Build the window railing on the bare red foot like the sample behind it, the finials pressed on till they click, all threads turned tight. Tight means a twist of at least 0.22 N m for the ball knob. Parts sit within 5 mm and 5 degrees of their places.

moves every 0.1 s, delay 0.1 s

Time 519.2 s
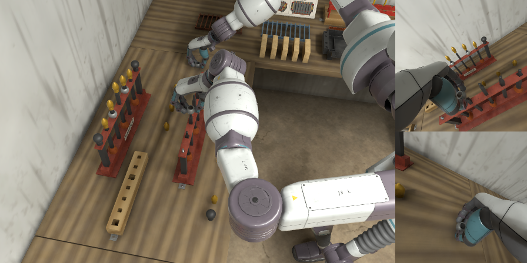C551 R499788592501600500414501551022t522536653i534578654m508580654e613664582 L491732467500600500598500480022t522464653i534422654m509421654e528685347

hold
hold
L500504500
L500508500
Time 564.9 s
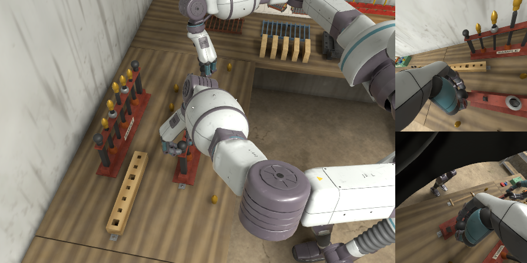C551 R504742532496596527519528406024t521537652i534581654m509582654e600681580 L485742435526596504595473518023t522463652i534418654m509421654e532651332

R498499500499550501500t503524492i497488497m499488496 L499500502501550501500t501481494i498511497m500509497
R498499501499547502500t503522493i498489497m499489496 L500500502501548500500t501484495m500507497e503512481
R498499501499545502500t503520494i498489497m500490497 L500500502501545500500t501485496i498510498m500507498
R498499502499544502500t503519494i498490497m500491497 L500499502501543500500m500506498e501515489
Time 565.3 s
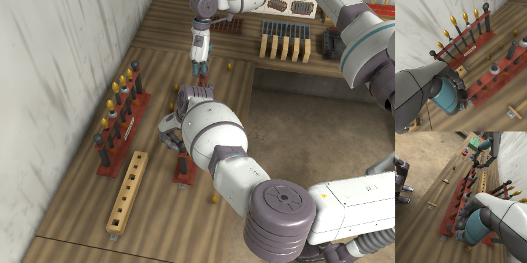C551 R504742532514596524453528416025t521537653i534581654m508582654e609669582 L485742435522596485584473452024t522464652i534418654m509420654e533656325

R498499502499543502500e519478502 L500499502501543499500t501482495i498511497m500508497
R499499502500543501500t502518494 L501500502501543499500t501481495i498512497
R499499502500543501500 L501500501501543499500t500483495i498511497m500507497
R500499502500543501500t502520494i498489497m500490496 L502500501501543500500
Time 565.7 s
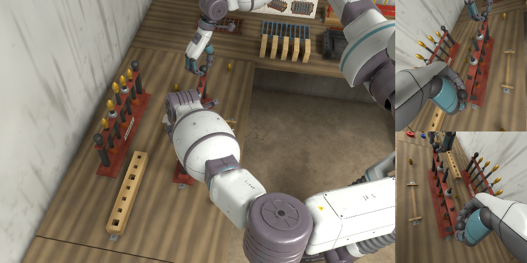C551 R504742532524596514416528454025t522537652i534581654m509582654e614664582 L484742435512596476546473415024t522464653i534418655m509420654e533662323

R500499502500543501500t503524492i498487496m500489495 L502500501501543500500t500485496i499510497m500506498
R500499503500543501500t503525492m500488495 L502499501500544499500
R500499502500544501500 L502500501499545499500
R501499502500546501500t503526491i498487496 L502500501499546500500e494514522
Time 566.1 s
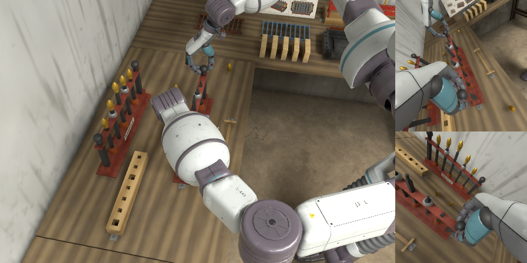C551 R504742532526596495406527520025t522537652i534581654m509582654e616660582 L484742435494597475478474406024t521464653i534419654m509420654e531675328

R501499502501549501500 L502500500500549500500
R502499502501551500500 L502500499499551500500e494505528
R501499502501553500500 L502500499499554500500
R502499501501555500500t503525492 L502500498499556500500e495497530
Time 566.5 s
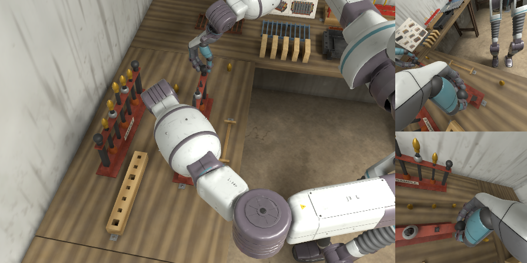C551 R504742532515597479444526579024t522537652i534581654m509582654e610668582 L484742436478597486420474446024t521464653i534419654m509420654e529678338

R502499501501556500500 L502500498499556500500
R502499500501556500500t503524492i498488496m499489496 L501500498498556500500e497492525
R503499500500556499500t503523493 L500500497498556500500
R503499499500549499500t503522493 L500500497498556501500e498488516
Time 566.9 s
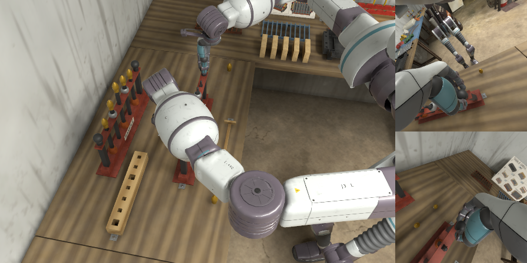C551 R504742532493596474519526595024t522537652i534581654m509582654e599683579 L485742436475597507406474522024t521464653i534419654m509420654e527677348

R502499499501529498500i498489497m500490496 L499500497499556501500
L499500498499549501500e499487506
L500500498499529500500
L500499499
